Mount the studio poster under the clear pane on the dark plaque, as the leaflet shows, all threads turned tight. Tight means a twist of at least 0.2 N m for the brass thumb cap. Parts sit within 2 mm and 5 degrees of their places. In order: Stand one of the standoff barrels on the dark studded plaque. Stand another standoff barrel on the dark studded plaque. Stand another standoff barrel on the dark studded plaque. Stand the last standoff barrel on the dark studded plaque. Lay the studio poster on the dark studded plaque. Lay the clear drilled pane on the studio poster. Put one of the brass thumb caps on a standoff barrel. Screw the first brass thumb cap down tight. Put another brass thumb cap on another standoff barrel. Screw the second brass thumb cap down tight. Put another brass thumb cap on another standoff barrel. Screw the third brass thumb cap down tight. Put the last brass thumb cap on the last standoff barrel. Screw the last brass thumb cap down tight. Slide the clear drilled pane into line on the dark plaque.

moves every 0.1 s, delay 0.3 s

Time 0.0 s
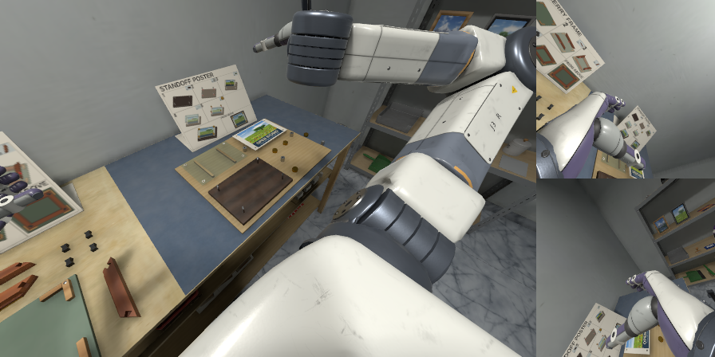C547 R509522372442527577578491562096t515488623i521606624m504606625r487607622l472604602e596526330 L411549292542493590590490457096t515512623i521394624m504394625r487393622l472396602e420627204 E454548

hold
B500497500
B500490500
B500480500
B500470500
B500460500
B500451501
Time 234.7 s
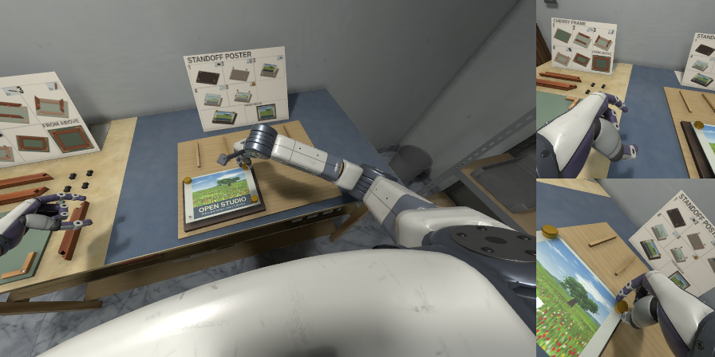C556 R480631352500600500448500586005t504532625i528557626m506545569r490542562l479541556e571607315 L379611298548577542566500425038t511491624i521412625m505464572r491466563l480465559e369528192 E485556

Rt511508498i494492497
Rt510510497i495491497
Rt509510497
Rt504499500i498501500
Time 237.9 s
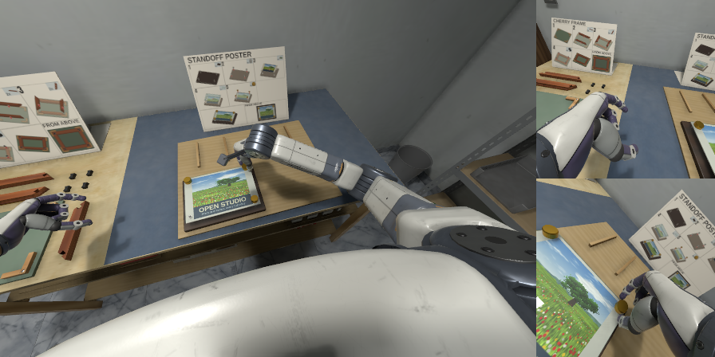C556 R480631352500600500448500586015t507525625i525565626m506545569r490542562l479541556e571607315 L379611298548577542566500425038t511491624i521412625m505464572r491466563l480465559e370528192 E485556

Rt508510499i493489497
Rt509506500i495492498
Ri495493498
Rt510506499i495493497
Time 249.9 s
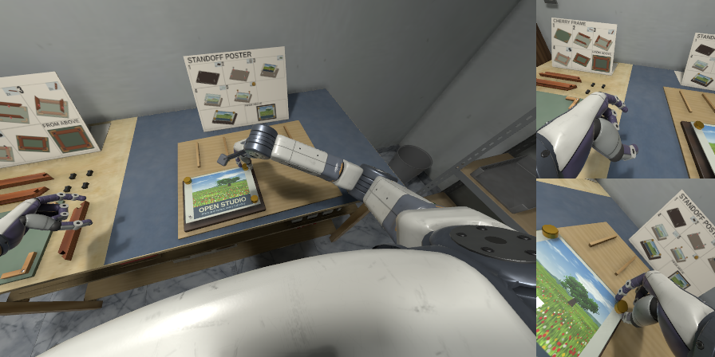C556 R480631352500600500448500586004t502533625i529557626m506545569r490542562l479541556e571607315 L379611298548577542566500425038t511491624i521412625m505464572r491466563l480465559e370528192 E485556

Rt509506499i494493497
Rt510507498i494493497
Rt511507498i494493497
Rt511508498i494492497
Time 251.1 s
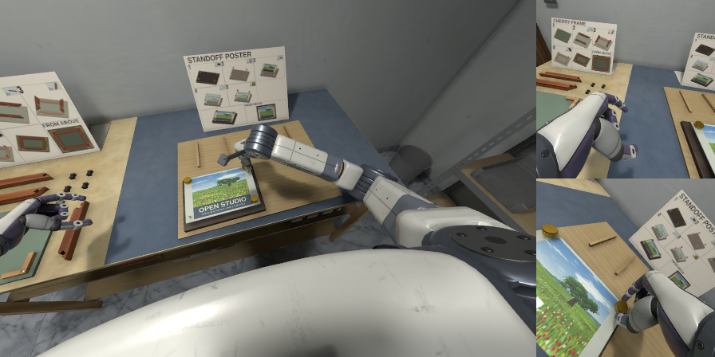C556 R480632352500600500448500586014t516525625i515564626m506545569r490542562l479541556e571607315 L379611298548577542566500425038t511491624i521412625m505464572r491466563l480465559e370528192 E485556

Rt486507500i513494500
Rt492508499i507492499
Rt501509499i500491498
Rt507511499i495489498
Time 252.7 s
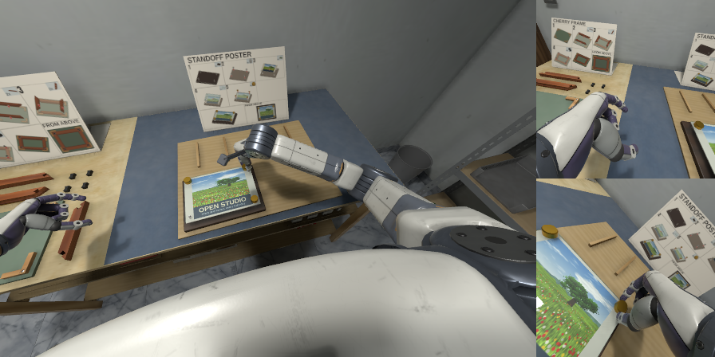C556 R480631353500600500448500586011t513528625i518562626m506545569r490542562l479541556e571607315 L379611298548577542566500425038t511491624i521412625m505464572r491466563l480465559e369528192 E485556

Rt499496500i502504500
Rt493498500i506502500
Rt487502500i511498500
Rt485506500i513494500
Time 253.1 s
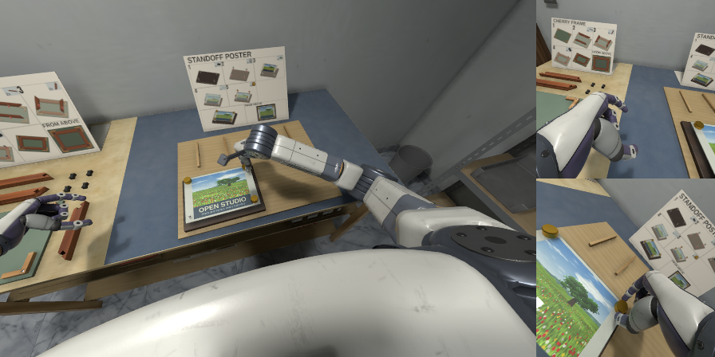C556 R480631352500600500448500586015t516525625i516565626m506545569r490542562l479541556e571607315 L379611298548577542566500425038t511491624i521412625m505464572r491466563l480465559e369528192 E485556

Rt490508500i510493500
Rt498509499i503492499
Rt505510499i497490498
Rt508510499i494489497
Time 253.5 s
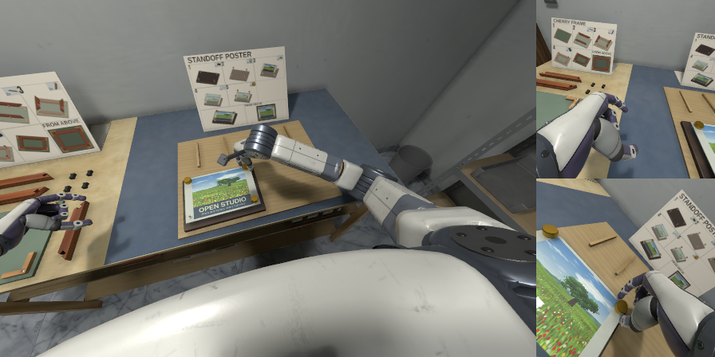C556 R480631352500600500448500586012t502527625i528563626m506545569r490542562l479541556e571607315 L379611298548577542566500425038t511491624i521412625m505464572r491466563l480465559e370528192 E485556

Rt509506500i495492498
Ri495493498
Rt509506499i494493497
Rt510506498i494493497
Rt511506498i493493497
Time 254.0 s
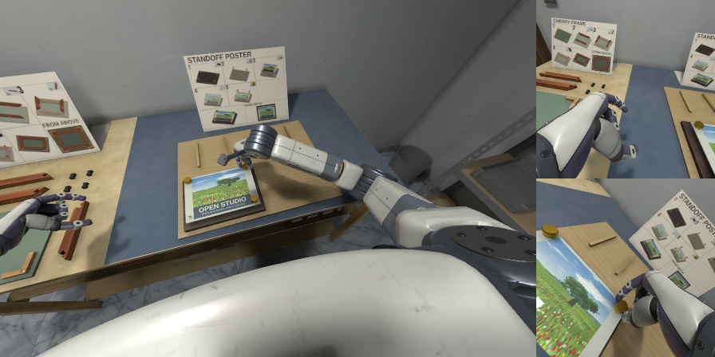C556 R480631352500600500448500586004t503533625i529557626m506545569r490542562l479541556e571607315 L379611298548577542566500425038t511491624i521412625m505464572r491466563l480465559e369528192 E485556

Rt511507498i493492497
Rt511509498i494492497
Rt509510498i495491497
Rt508511497
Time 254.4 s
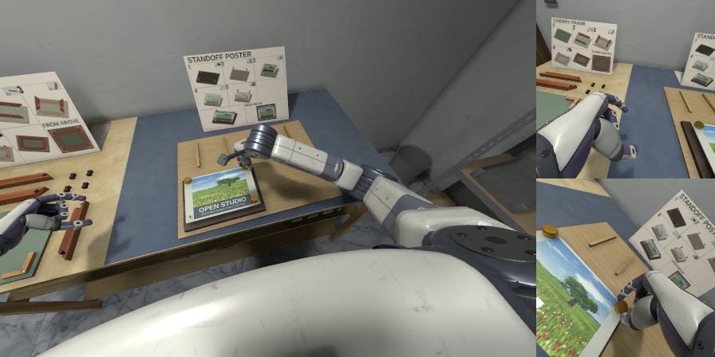C556 R480631352500600500448500586008t507529625i524560626m506545569r490542562l479541556e571607315 L379611298548577542566500425038t511491624i521412625m505464572r491466563l480465559e370528192 E485556

Rt503499499i497501499
Rt502496499i499504499
Rt500496500i500504500
Rt496497500i504503500
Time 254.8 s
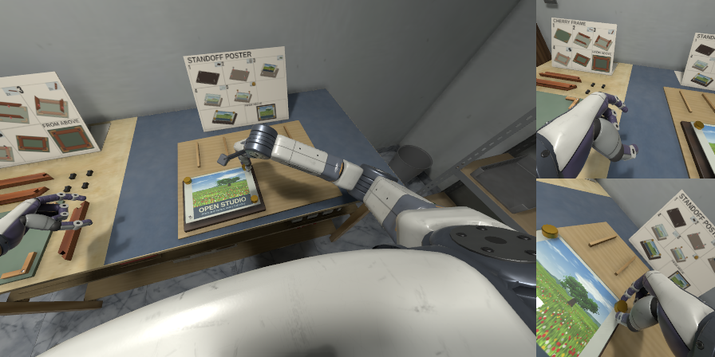C556 R480631352500600500448500586011t515527625i516562626m506545569r490542562l479541556e571607315 L379611298548577542566500425038t511491624i521412625m505464572r491466563l480465559e370528192 E485556

Rt490501500i510500500
Rt486505500i514496500
Rt487507500i513493500
Rt494508500i506492500
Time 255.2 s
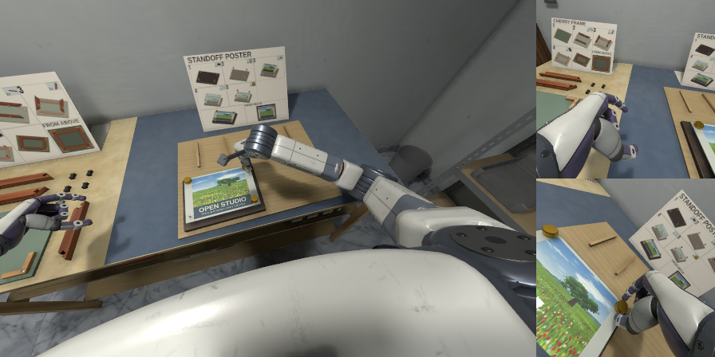C556 R480631352500600500448500586017t516523625i516566626m506545569r490542562l479541556e571607315 L379611298548577542566500425038t511491624i521412625m505464572r491466563l480465559e370528192 E485556

Rt502510500i498490499
Rt507511499i493489497
Rt509507500
hold
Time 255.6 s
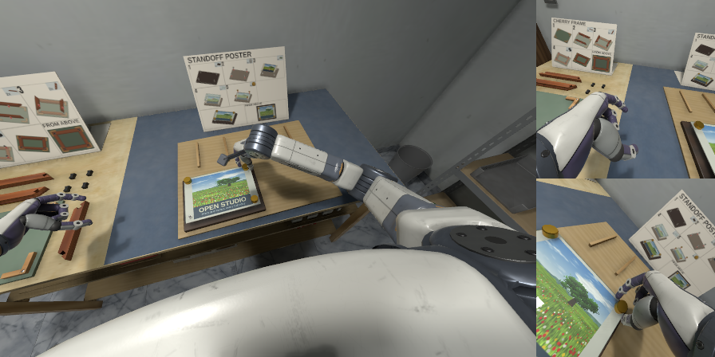C556 R480631352500600500448500586009t501529625i532560626m506545569r490542562l479541556e571607315 L379611298548577542566500425038t511491624i521412625m505464572r491466563l480465559e370528192 E485556

Rt509506499i495493497
Rt509506498i494493497
Rt510506498i493493497
Rt511507498i493493497
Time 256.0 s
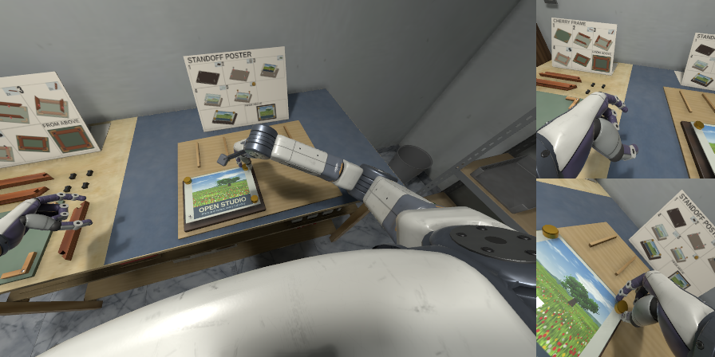C556 R480631352500600500448500586004t503532625i528557626m506545569r490542562l479541556e571607315 L379611298548577542566500425038t511491624i521412625m505464572r491466563l480465559e370528192 E485556

Rt511508498i494492497
Rt511510498i495491497
Rt508510497i496490497
Rt504500499i497500499
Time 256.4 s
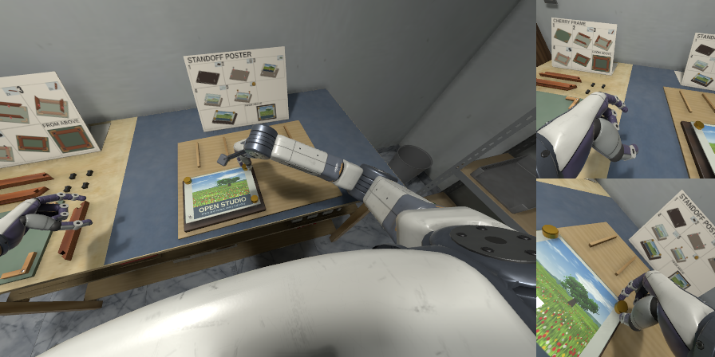C556 R480631352500600500448500585009t508529625i522561626m506545569r490542562l479541556e571607315 L379611298548577542566500425038t511491624i521412625m505464572r491466563l480465559e370528192 E485556

Rt502498499i499503499
Rt501496500i500504500
Rt498497500i502503500
Rt492499500i507501500
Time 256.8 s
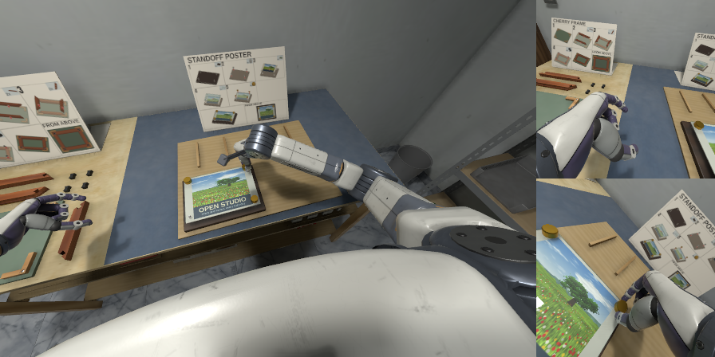C556 R480632352500600500448500586012t516527625i515563626m506545569r490542562l479541556e571607315 L379611298548577542566500425038t511491624i521412625m505464572r491466563l480465559e369528192 E485556

Rt486503500i512497500
Rt485507500i513494500
Rt491508500i509493500
Rt499509499i501492499
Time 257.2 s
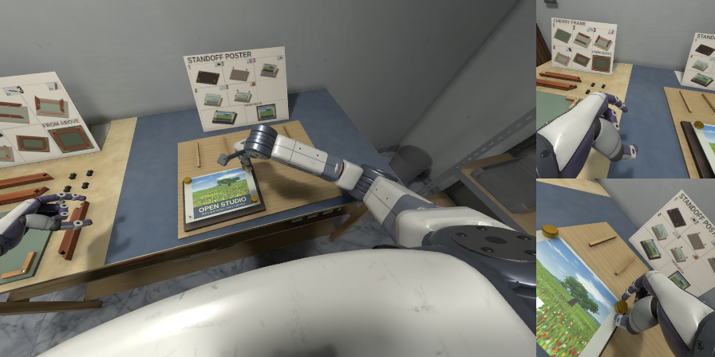C556 R480631352500600500448500586017t514523625i518566626m506545569r490542562l479541556e571607315 L379611298548577542566500425038t511491624i521412625m505464572r491466563l480465559e369528192 E485556

Rt506510499i496490498
Rt508510499i494489498
Rt509506500i495492498
hold
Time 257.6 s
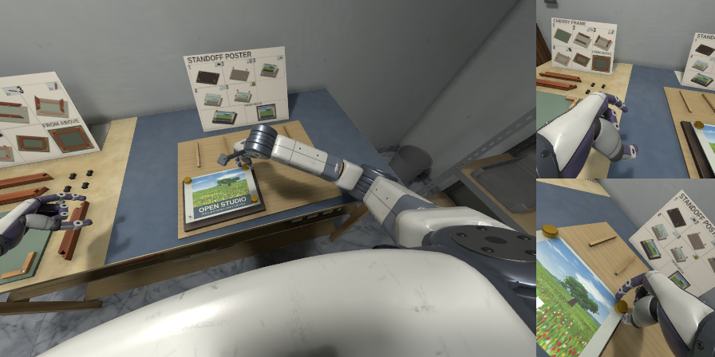C556 R480631352500600500448500586006t501531625i531559626m506545569r490542562l479541556e571607315 L379611298548577542566500425038t511491624i521412625m505464572r491466563l480465559e370528192 E485556

Rt509506499i494493497
Rt510506499i494493497
Rt511506498i493493497
Rt512507498i494492497
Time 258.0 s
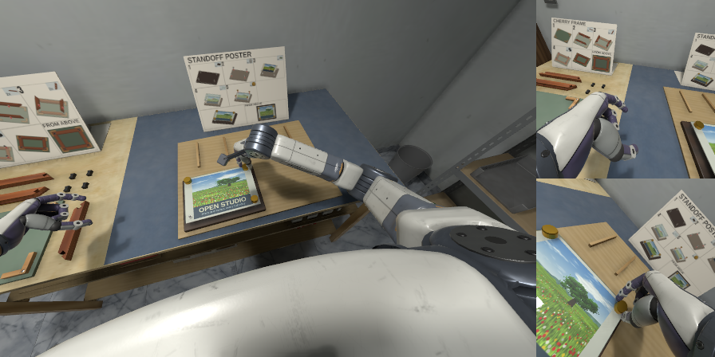C556 R480631353500600500448500586004t503532625i528558626m506545569r490542562l479541556e571607315 L379611298548577542566500425038t511491624i521412625m505464572r491466563l480465559e370528192 E485556

Rt512509497i494492496
Ri495491496
Rt508511497i497490497
Rt503499500i498501500
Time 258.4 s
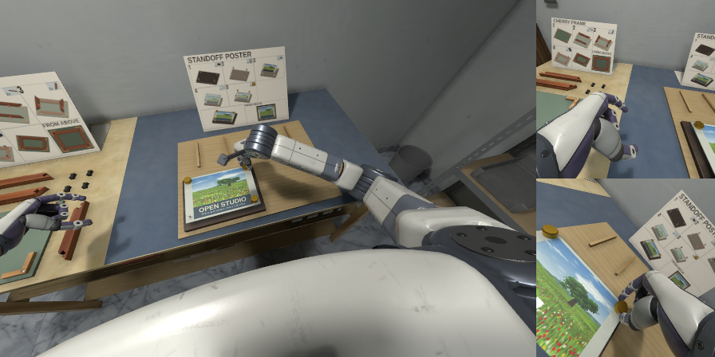C556 R480631353500600500448500586010t508529625i522561627m506545569r490542562l479541556e571607315 L379611298548577542566500425038t511491624i521412625m505464572r491466563l480465559e370528192 E485556

Rt501496500i499504500
Rt500496500i501504500
Rt495497500i505502500
Rt489501500i511499500
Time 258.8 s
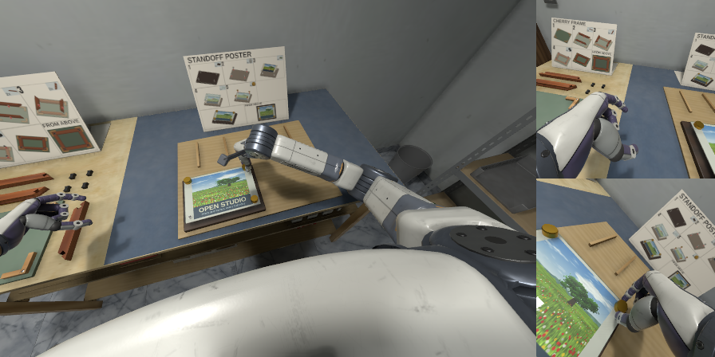C556 R480632352500600500448500586012t516527625i515563626m506545569r490542562l479541556e571607315 L379611298548577542566500425038t511491624i521412625m505464572r491466563l480465559e369528192 E485556

Rt485505500i514495500
Rt488508500i511493500
Rt496509499i504492499
Rt504510499i497490498
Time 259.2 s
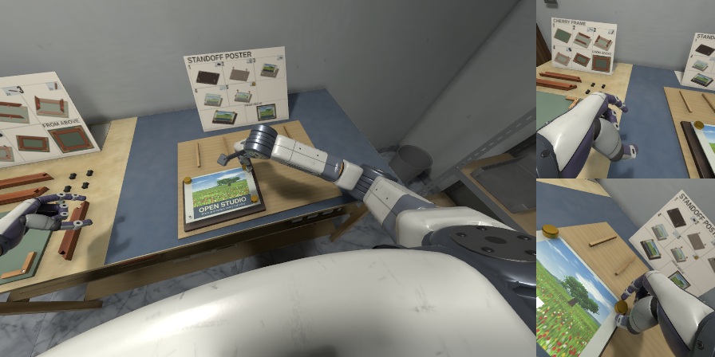C556 R480631352500600500448500586017t511523625i520566626m506545569r490542562l479541556e571607315 L379611298548577542566500425038t511491624i521412625m505464572r491466563l480465559e370528192 E485556

Rt508511499i494489497
Rt509506500i495492498
Ri495493498
Rt509506499i495493497
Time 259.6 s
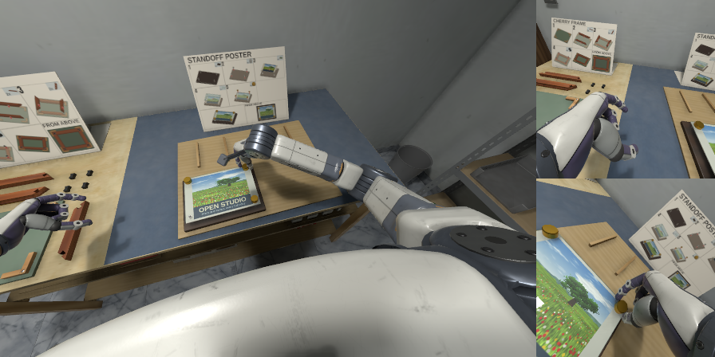C556 R480631352500600500448500586004t501533624i530558626m506545569r490542562l479541556e571607315 L379611298548577542566500425038t511491624i521412625m505464572r491466563l480465559e370528192 E485556

Rt510506498i494493497
Rt511506498i494493497
Rt511507498i493493497
Rt511508498i494492497
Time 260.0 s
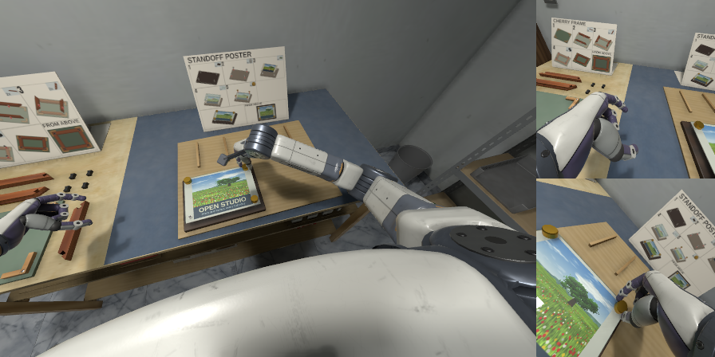C556 R480631352500600500448500586005t504532625i527558626m506545569r490542562l479541556e571607315 L379611298548577542566500425038t511491624i521412625m505464572r491466563l480465559e369528192 E485556

Rt510509498i494491497
Rt509510497
Rt504500500i497500500
Rt502497500i499503500
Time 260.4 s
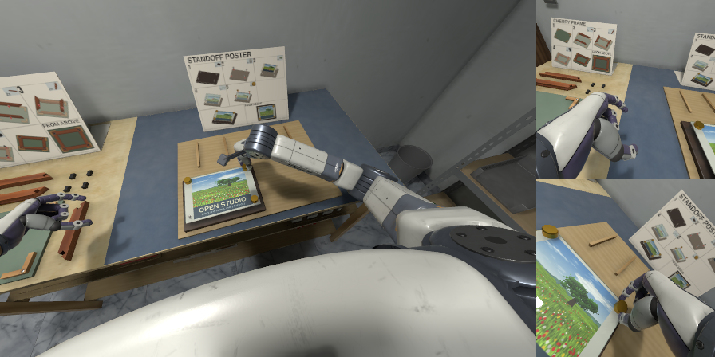C556 R480631352500600500448500586011t510528625i520562626m506545569r490542562l479541556e571607315 L379611298548577542566500425038t511491624i521412625m505464572r491466563l480465559e370528192 E485556

Rt501496500i500504500
Rt497497499i503503499
Rt491500499i509500499
Rt486504500i513497500
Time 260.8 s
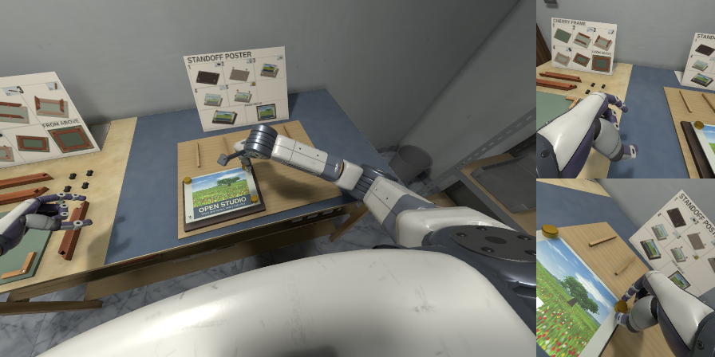C556 R480631352500600500448500586014t516526625i515564627m506545569r490542562l479541556e571607315 L379611298548577542566500425038t511491624i521412625m505464572r491466563l480465559e369528192 E485556

Rt486507500i513494500
Rt492508500i507493500
Rt501509500i500491499
Rt507511499i495489498
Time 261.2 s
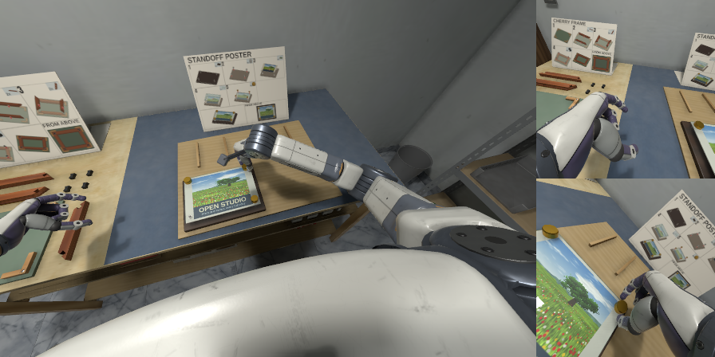C556 R480631352500600500448500586016t508524624i524565626m506545569r490542562l479541556e571607315 L379611298548577542566500425038t511491624i521412625m505464572r491466563l480465559e370528192 E485556

Rt508510499i494490497
Rt509506500i495492498
Rt509505499i495493497
Rt510505499i494493497
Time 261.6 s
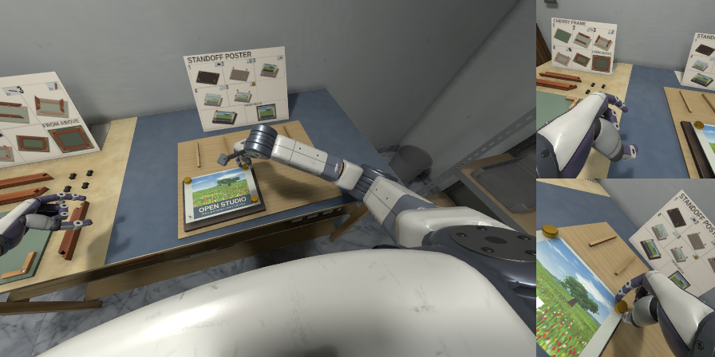C556 R480631352500600500448500586003t502533625i530557626m506545569r490542562l479541556e571607315 L379611298548577542566500425038t511491624i521412625m505464572r491466563l480465559e370528192 E485556

Rt510506498i493493497
Rt511507498i493493497
Rt511508498i494492497
Rt511509498i495491497
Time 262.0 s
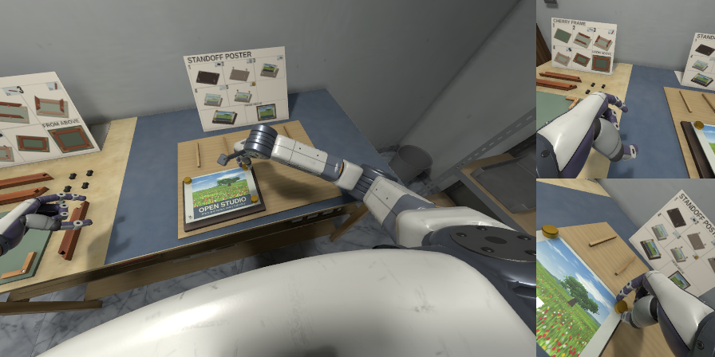C556 R480631352500600500448500586006t504531625i527558626m506545569r490542562l479541556e571607315 L379611298548577542566500425038t511491624i521412625m505464572r491466563l480465559e370528192 E485556

Ri496490497
Rt508511497i498490497
Rt503498499i498502499
Rt502496499i499504499
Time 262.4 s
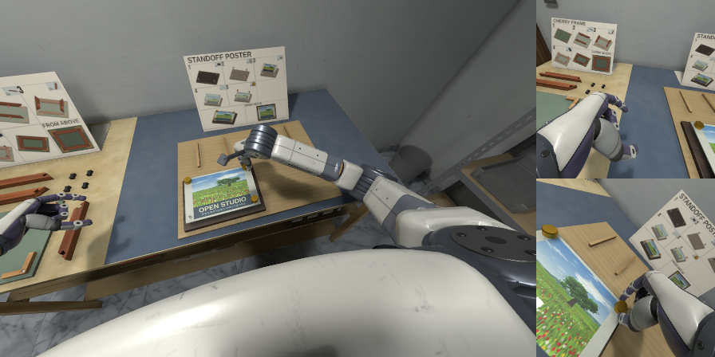C556 R480631353500600500448500586011t511528625i519562626m506545569r490542562l479541556e571607315 L379611298548577542566500425038t511491624i521412625m505464572r491466563l480465559e370528192 E485556

Rt499496500i501504500
Rt494498500i506502500
R500500500t488502500i512498500
Rt485506500i514494500
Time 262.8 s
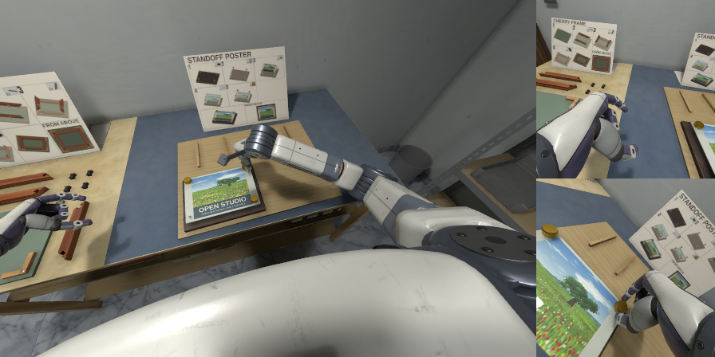C556 R480632352500600500448500586014t516525624i515564626m506545569r490542562l479541556e571607315 L379611298548577542566500425038t511491624i521412625m505464572r491466563l480465559e369528192 E485556

Rt489508500i510493500
Rt497509500i502492499
Rt505511499i496490498
Rt509511499i494489497
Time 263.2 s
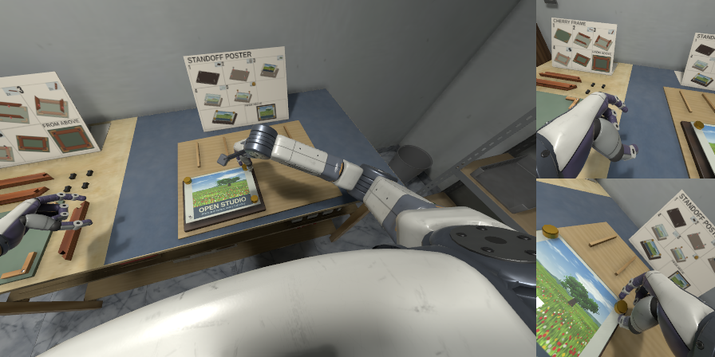C556 R480631352500600500448500586015t505525625i527564626m506545569r490542562l479541556e571607315 L379611298548577542566500425038t511491624i521412625m505464572r491466563l480465559e370528192 E485556

Rt509506500i495492498
Ri495493498
Rt510505499i495493497
Rt510506498i494493497
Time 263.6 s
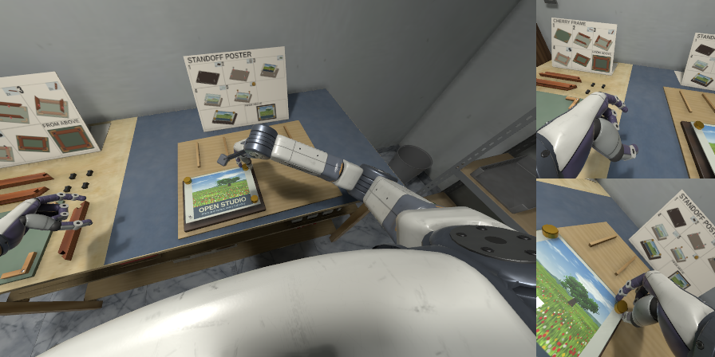C556 R480632352500600500448500586003t502533624i529557626m506545569r490542562l479541556e571607315 L379611298548577542566500425038t511491624i521412625m505464572r491466563l480465559e370528192 E485556

Rt511506498i494493497
Rt511507498i493493497
Rt511508498i494492497
Rt510510498i495491497
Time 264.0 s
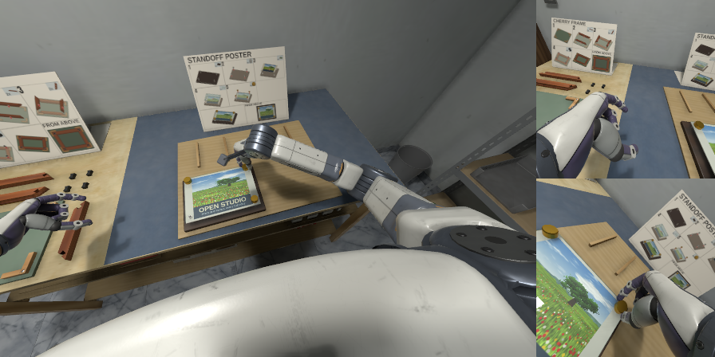C556 R480631352500600500448500586006t505531625i526559626m506545569r490542562l479541556e571607315 L379611298548577542566500425038t511491624i521412625m505464572r491466563l480465559e370528192 E485556

hold
Rt504500500i498501500
Rt503496499i499504499
Rt502496499
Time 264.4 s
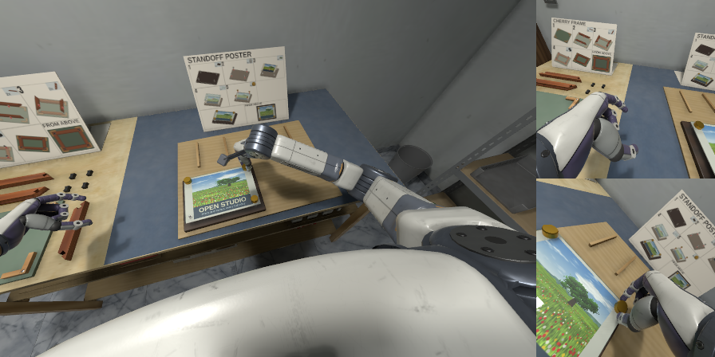C556 R480632352500600500448500586011t512527625i518562626m506545569r490542562l479541556e571607315 L379611298548577542566500425038t511491624i521412625m505464572r491466563l480465559e370528192 E485556

Rt497497499i504503499
Rt490501500i510500500
Rt485505500i514496500
Rt486507500i512493500
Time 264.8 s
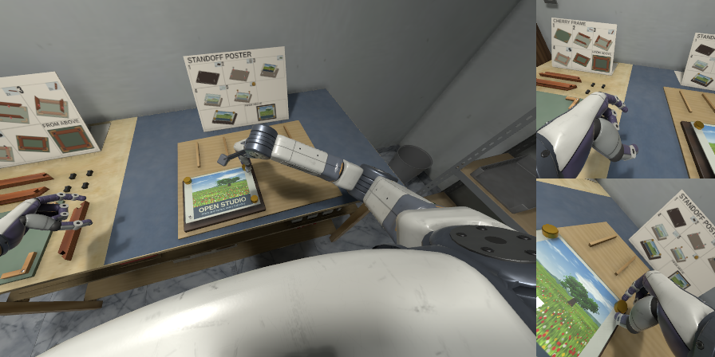C556 R480631352500600500448500585016t516524625i516565625m506545569r490542562l479541556e571607315 L379611298548577542566500425038t511491624i521412625m505464572r491466563l480465559e369528192 E485556

Rt494508500i505492500
Rt502509500i498491499
Rt508511499i494489498
Rt509507500
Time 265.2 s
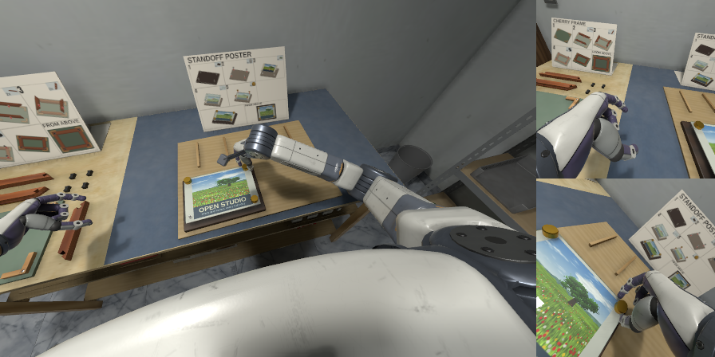C556 R480631352500600500448500586012t502527625i529563625m506545569r490542562l479541556e571607315 L379611298548577542566500425038t511491624i521412625m505464572r491466563l480465559e369528192 E485556

Ri495493498
Rt509506499
Rt509506498i494493497
Rt511506498i494493497
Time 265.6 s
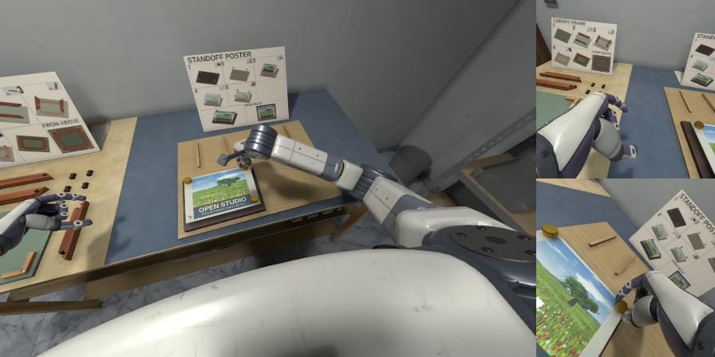C556 R480632352500600500448500586003t502533625i529557626m506545569r490542562l479541556e571607315 L379611298548577542566500425038t511491624i521412625m505464572r491466563l480465559e370528192 E485556

Rt511507498i493493497
Rt511508498i494492497
Rt510509498i495492497
Ri496491497
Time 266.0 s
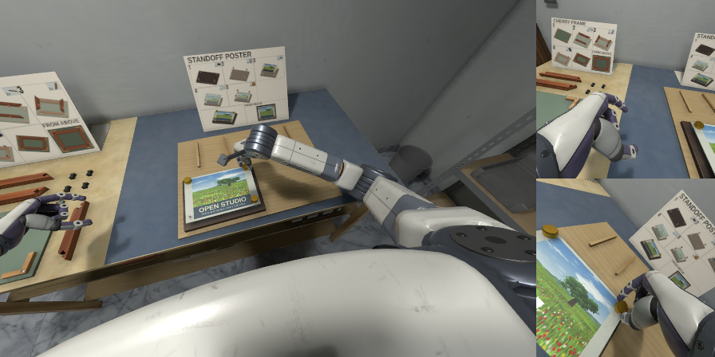C556 R480632352500600500448500586008t506530625i525559626m506545569r490542562l479541556e571607315 L379611298548577542566500425038t511491624i521412625m505464572r491466563l480465559e370528192 E485556

Rt504500499i496500499
Rt503498499i498503499
Rt501496500i499504500
R500500500t498497500i502503500
